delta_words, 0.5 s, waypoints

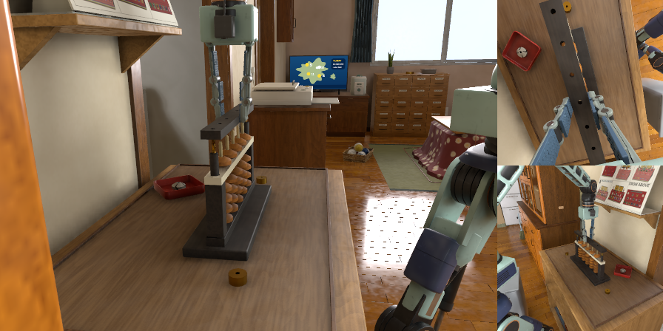R -34 108 765, 0 100 0, 99 0 -17, 32. Base. Camera 339, 0 27 96, 100 2 0

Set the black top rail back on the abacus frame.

R right 1 down 24 cw 1 close 7 B500500500
